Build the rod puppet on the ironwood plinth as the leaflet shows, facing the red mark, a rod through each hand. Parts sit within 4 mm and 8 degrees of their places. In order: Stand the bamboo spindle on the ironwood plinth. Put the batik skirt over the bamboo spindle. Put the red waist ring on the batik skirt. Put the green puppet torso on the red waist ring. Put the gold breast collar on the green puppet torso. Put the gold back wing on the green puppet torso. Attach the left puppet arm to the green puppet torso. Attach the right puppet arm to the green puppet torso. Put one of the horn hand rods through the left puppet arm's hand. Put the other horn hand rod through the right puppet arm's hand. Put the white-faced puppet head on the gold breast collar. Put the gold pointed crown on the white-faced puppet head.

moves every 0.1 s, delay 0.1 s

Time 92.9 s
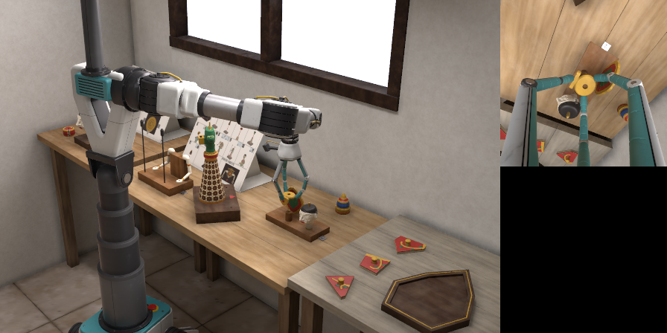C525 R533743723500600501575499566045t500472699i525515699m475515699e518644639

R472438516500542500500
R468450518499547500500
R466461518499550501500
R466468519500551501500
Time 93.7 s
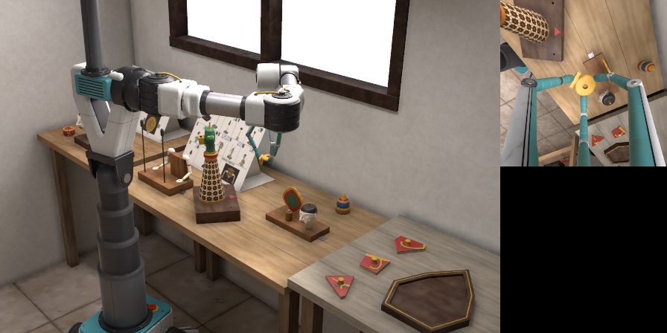C525 R513714734501600500594499467045t500472699i525515699m475515699e520642645

R466472518500552501500e509492524
R466472519500551501500e509491525
R466473519499551500500e507492527
R466473519500551500500i479487493m522488493e507492528
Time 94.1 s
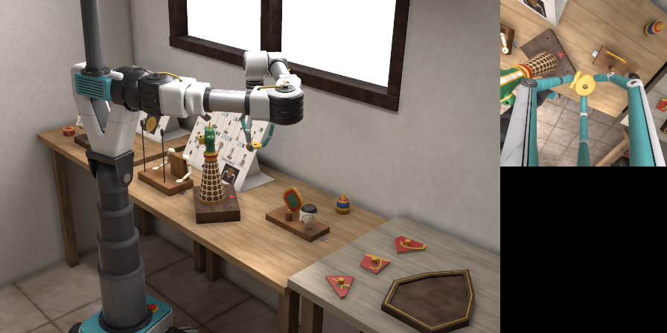C525 R502705740500600500560500420045t500472699i525515699m475515699e523639653

R466473518500551500500e506491529
R466473519500551500500e506489528
R466473518500551501500e504487530
R466472519500552501500
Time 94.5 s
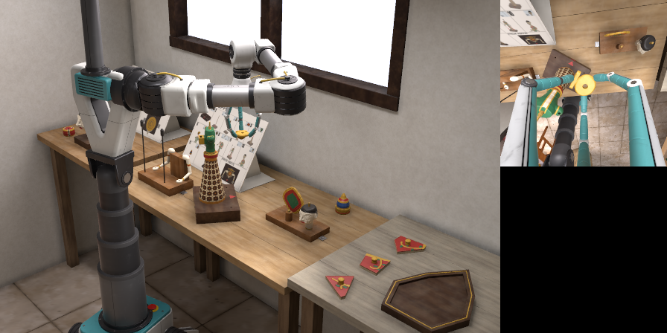C525 R491696746500600500506500400045t500472699i526514699m475515699e526636665

R466472519499552500500
R466472519499552500500
R466473519499551500500
R466473519500551500500e498482532
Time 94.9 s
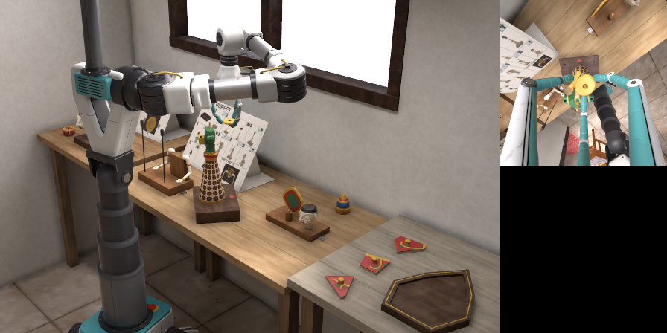C525 R480687752500600499449499414045t500472699i526514699m475515699e527631678

R466474518500551500500e496478530
R467477518500550500500
R470487516500545501500
R474500514500538501500
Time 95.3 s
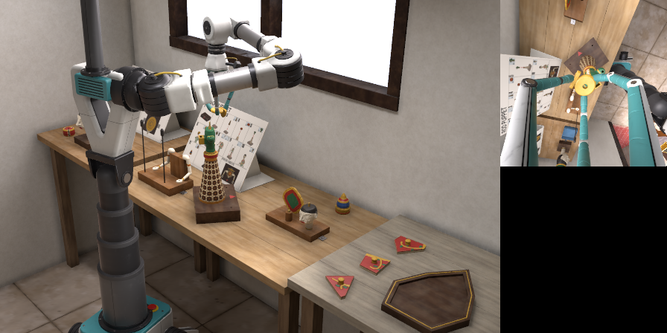C525 R470679758499600500410499456045t500472699i526514699m475515699e525624690

R483512508500526500500
R490518504500515500500
R495514501i478488493m521487493
hold
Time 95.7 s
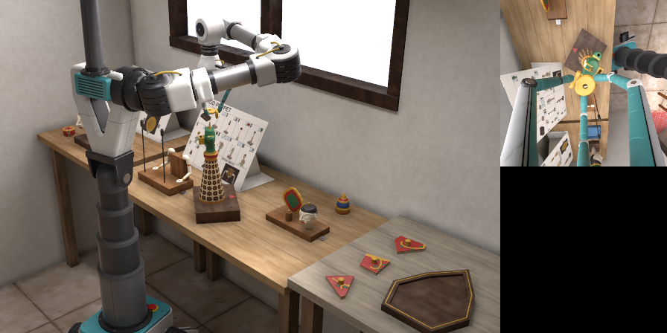C525 R464683761499600500401499484045t500472699i526514699m475515699e524622697

R498502500
hold
hold
hold
R500501490
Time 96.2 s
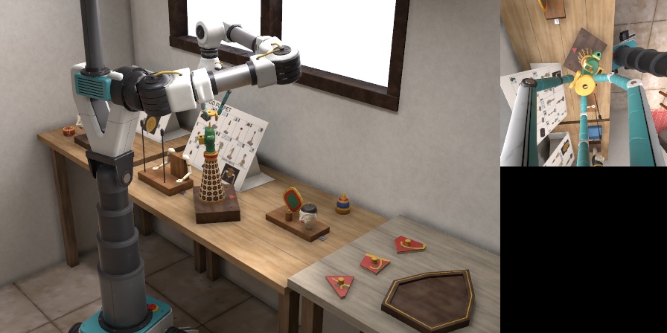C525 R464685761499600500401499485045t500472699i525515699m475515699e524623697

R501503481
R501506478
R500507482500500501500
hold
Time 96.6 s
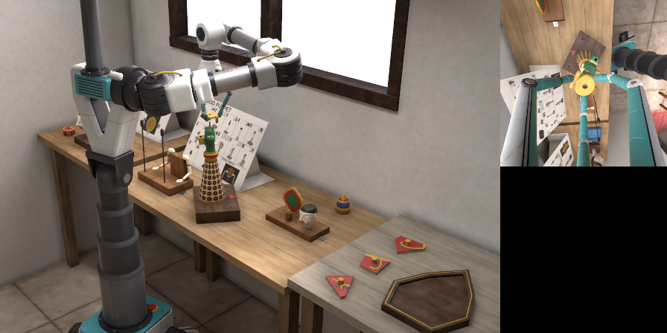C525 R465686757499600500401499485045t500472699i525515699m475515699e525624693

R499503496
hold
hold
hold
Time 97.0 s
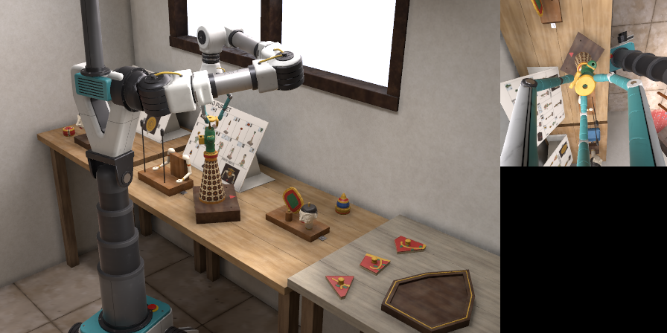C525 R465687755498600500401498485045t500472699i525515699m475515699e525625690

R498499500
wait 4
R498501500
R498503500
R498505500
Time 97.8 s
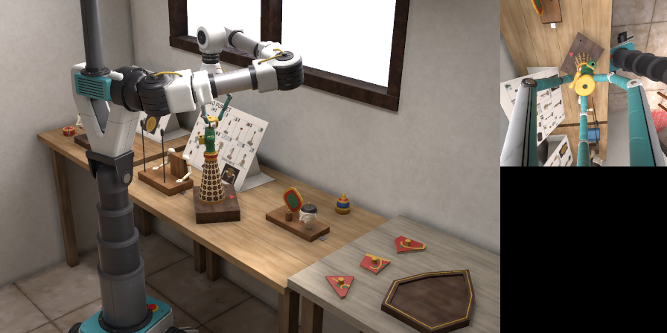C525 R465688755498600500401498485045t500472699i525515699m475515699e525625690

R498506499
R498506499
R498506499
R498506500
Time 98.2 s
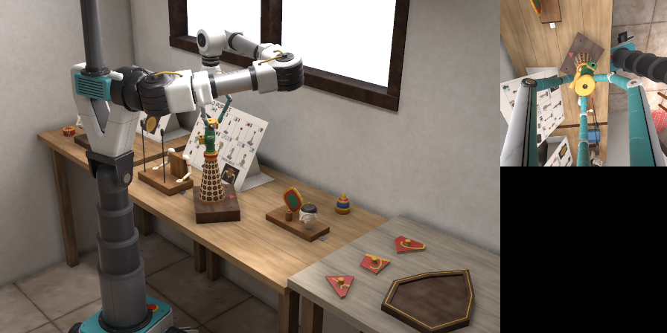C525 R465690755498600500401498485045t500472699i525515699m475515699e525626690

R498506500
R499505500
R499504500
hold
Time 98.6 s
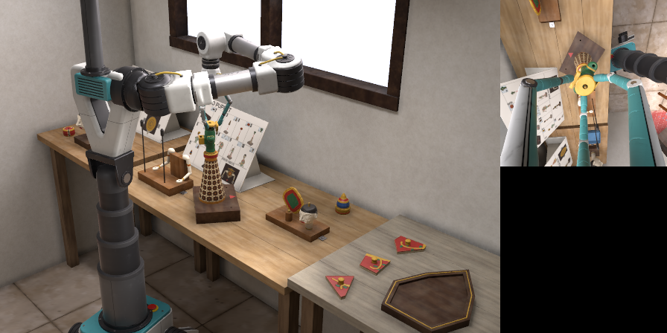C525 R465692755498600500401498485045t500472699i525515699m475515699e526627690

R498502500
hold
R498502500
R498502499
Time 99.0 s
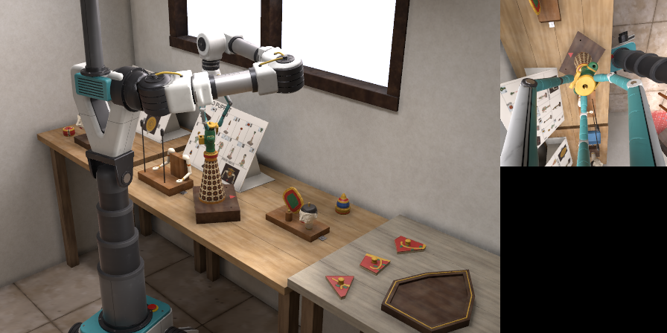C525 R465693755498600500401498485045t500472699i525515699m475515699e526628690

R498504499
R498504499
R498504499
R498503500
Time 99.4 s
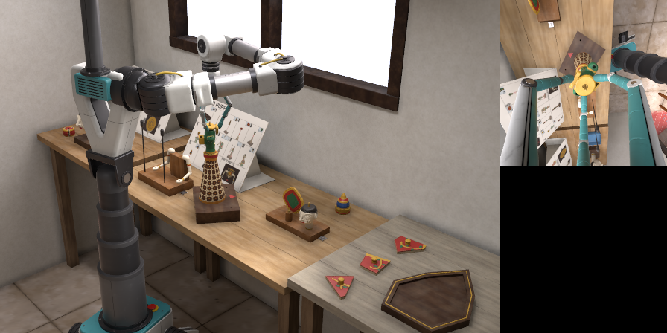C525 R465695754498600500401498485045t500472699i525515699m475515699e526629690

hold
Rt500515496m522488493
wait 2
Rt500507498i489494497m511494497
Rt500499500i499500500m500499500
R498499499i501500500m499500500
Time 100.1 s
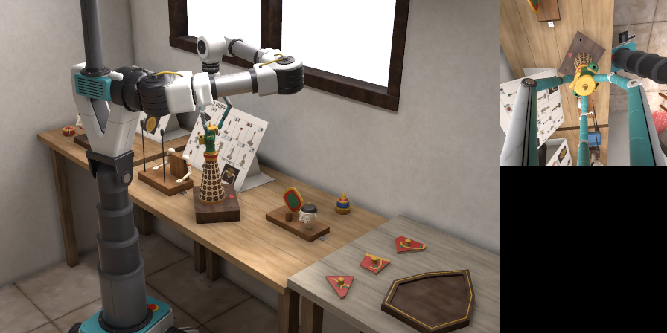C525 R465696755498600500401498485046t500472699i526515699m475515699e526629690

Rt500499500i501501500m499501500
Rt500498500i502501500m499501500
R498499500t500498500i502501500m498501500
Rt500494500i505503500m495503500
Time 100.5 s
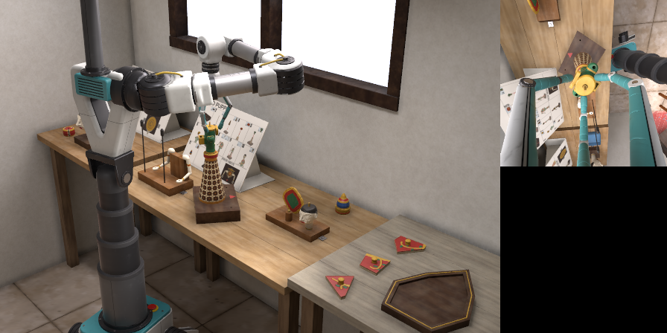C525 R465696754498600500401498485051t500469699i528516700m473516699e526629690

hold
Rt500496501
hold
Rm499500500
Rt500499500
hold
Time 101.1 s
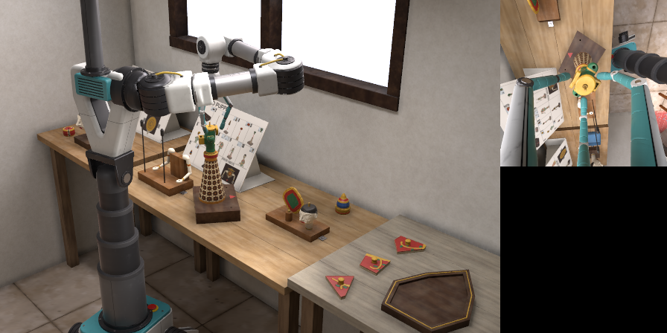C525 R464696754498600500401498485063t500462700i532519700m468519699e526629690

hold
R498484500t500499500i502501500m498501500e499491495
R501470499500502499500t500499500
R515460495500509499500
R531465491500519499500
R547488486500528500500
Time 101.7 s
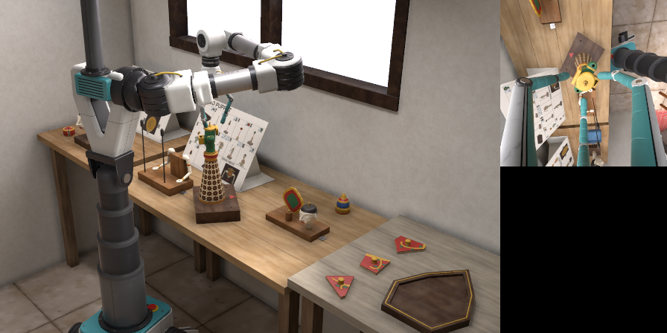C525 R466688754498600500401498487066t500461700i534520699m466520699e525625689

R557513483499534500500
R563531482499537500500
R564538482499538499500
R564540482500538499500
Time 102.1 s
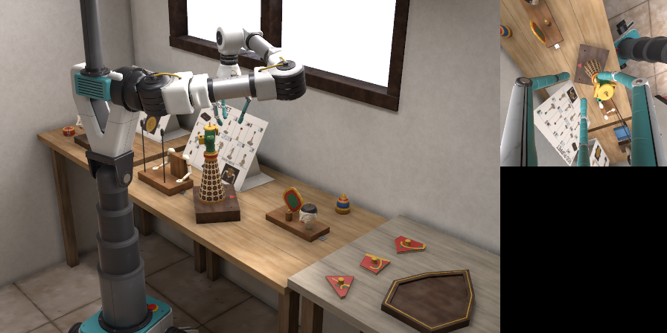C525 R484689750498600500403498523066t500461700i534520699m466520699e526630673

R563540482500538499500
R563540482500538499500
R564540482499538498500e490512466
R564540482499538498500e493510472
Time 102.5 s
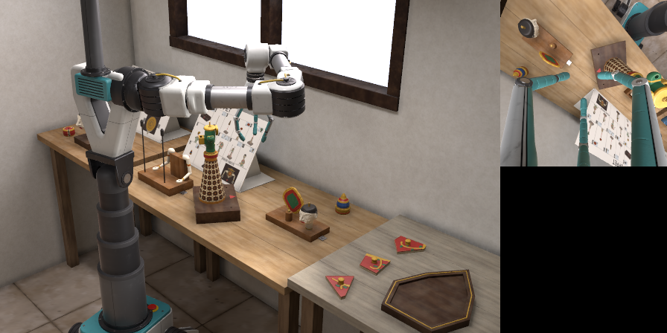C525 R506703744498600500422498562066t500461700i534520699m466520699e524637658

R563540482500537498500e493508478
R558545483500535499500
R551549485500531499500
R538551489500523499500
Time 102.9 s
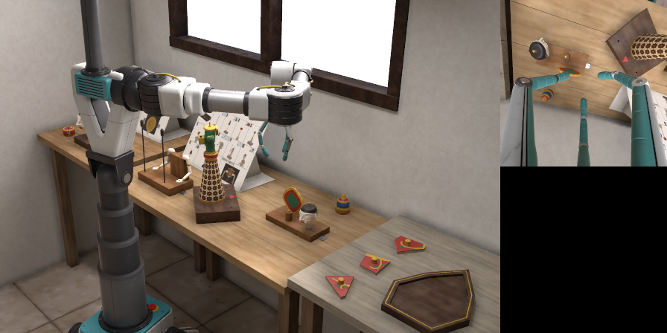C525 R527717739499600500455499589066t500461700i534520699m466520699e522640650

R524549493500515498500
R512540496
R504530498
R500517499501501499500
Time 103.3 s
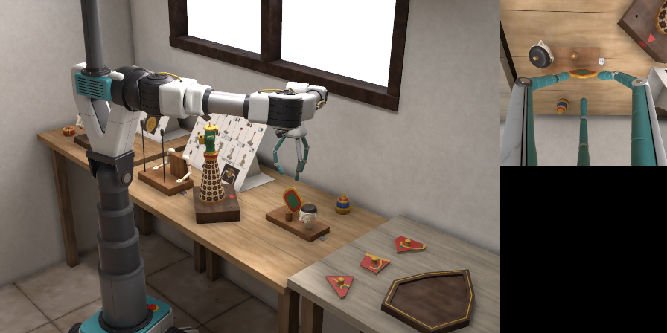C525 R538735736499600500476500597066t500461700i534520699m466520699e523643651

hold
hold
hold
hold
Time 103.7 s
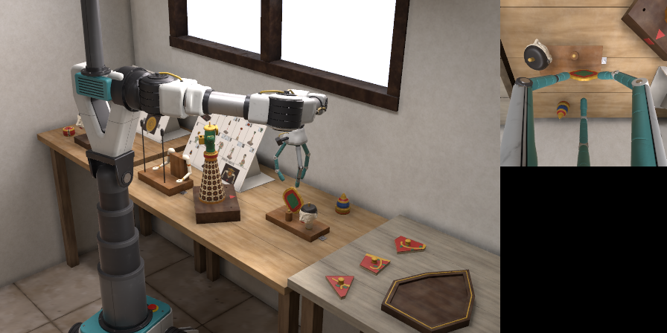C525 R538738736500600500477500597066t500461700i534520699m466520699e523644651

R498512500t500506500i495497500m504497500
R497525500t500511500i490494500m509494500
R497538500t500512500i490494500m510494500
R498541500t500505500i491495500m510495500
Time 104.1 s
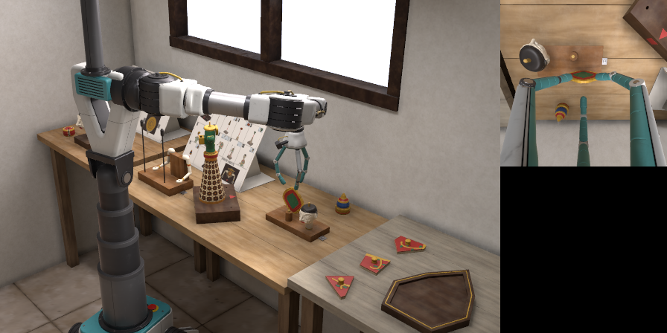C525 R538743736500600501477499597050t500469700i527516700m472516699e523644651

R499537500t500505500i496498500m504498500e503506510
R499529500t500501500i499500500m500501500e503503510
R499517499t500507498i494497498m505497498e502501507
Rt500501500i499499500m502499500e500502501
